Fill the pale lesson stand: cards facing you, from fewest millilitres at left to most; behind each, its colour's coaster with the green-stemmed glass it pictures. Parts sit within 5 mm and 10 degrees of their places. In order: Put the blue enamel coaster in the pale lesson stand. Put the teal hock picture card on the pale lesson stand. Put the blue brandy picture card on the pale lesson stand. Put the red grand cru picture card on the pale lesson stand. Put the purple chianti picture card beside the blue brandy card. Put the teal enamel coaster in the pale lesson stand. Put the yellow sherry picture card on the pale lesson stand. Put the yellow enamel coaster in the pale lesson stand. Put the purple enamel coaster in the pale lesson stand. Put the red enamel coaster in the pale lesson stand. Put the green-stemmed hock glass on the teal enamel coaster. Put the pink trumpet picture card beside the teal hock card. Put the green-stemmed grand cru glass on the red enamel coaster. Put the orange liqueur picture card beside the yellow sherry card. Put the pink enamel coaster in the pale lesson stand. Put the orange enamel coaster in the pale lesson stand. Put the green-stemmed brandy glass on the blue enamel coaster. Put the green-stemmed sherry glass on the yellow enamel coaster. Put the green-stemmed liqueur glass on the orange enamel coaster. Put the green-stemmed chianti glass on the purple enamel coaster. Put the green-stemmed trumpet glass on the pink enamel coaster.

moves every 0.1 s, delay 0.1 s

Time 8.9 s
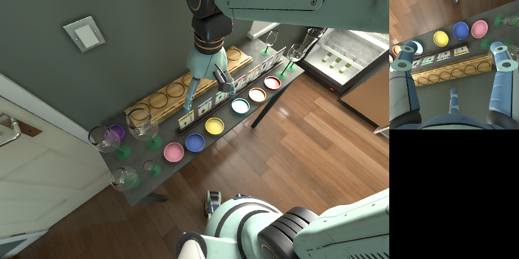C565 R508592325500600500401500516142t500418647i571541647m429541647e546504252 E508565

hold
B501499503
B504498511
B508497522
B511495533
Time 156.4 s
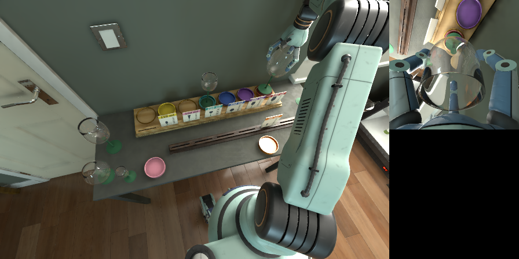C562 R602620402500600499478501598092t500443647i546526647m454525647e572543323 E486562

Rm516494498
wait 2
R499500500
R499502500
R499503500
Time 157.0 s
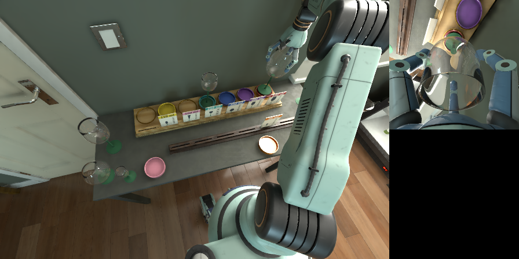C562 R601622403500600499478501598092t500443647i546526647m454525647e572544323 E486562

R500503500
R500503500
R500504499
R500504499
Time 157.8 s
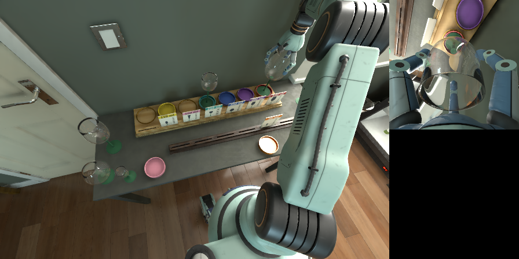C562 R601625402500600499478501598092t500443647i546526647m454525647e572544323 E486562

R500504500
R500503500
hold
R500499500
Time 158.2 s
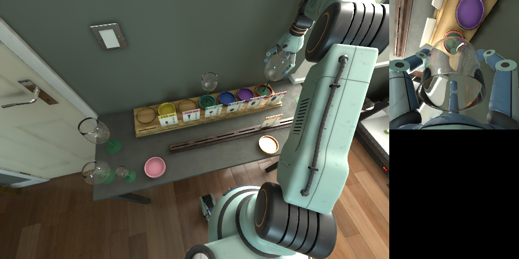C562 R601626403500600499478501598092t500443647i546526647m454525647e572545324 E486562

hold
R500500500
hold
hold
hold
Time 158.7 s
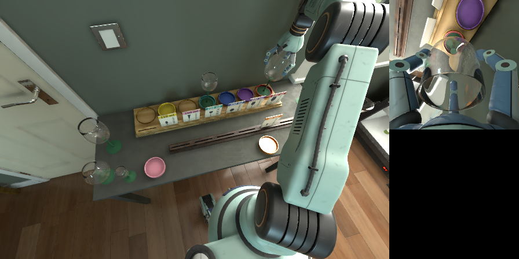C562 R601626402500600499478501598095t500442647i548527647m453526647e572545324 E486562

Rt500505500i490496499m510497499
Rt500501500i498499500m502499500
R500499500t500498500i501501500m499501500
Rt500496500i503502500m497502500
Rt500492500i507504500m492505500
R500499500t500490500i512507500m487508500
R500496500t500493500i509506500m490506500
R500491500t500497500m495503500
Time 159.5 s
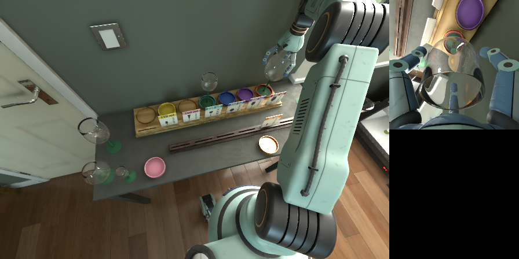C562 R601626403500600499478501598115t500433647i556532647m443532647e572545324 E486562

R500483500
R500476500
R500468500
R500463500
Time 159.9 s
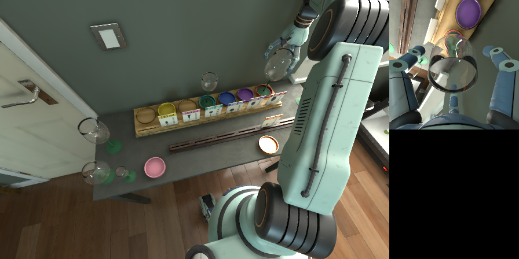C562 R601617402500600499478501598120t500432647i559534647m441533647e571543322 E486562

R500466500
R500473500
R500486500
R500496500
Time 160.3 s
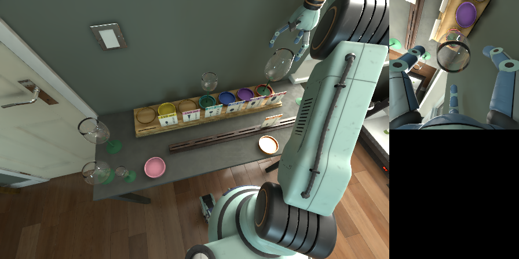C562 R601604402500600499478501598120t500432647i559534647m441533647e571541321 E486562

hold
hold
R499495498t500513500i490494500m510495500
R499490494
R498490483i491494500m509495500
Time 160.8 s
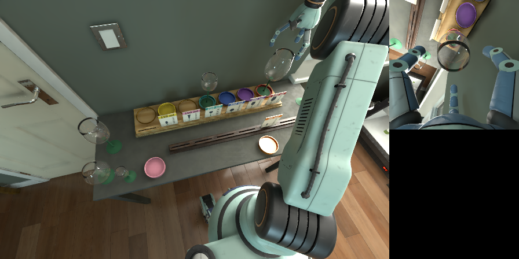C562 R601603402500600499478501598115t500435647i557533647m443532647e571541321 E486562

R497493471499500499500t500504500i490494500m509495500
R495499460t500502500i490494500m510495500
R494506453499500500500t500504500i490494500m510495500
R494511450498500500500t500507500i490494500m510494500
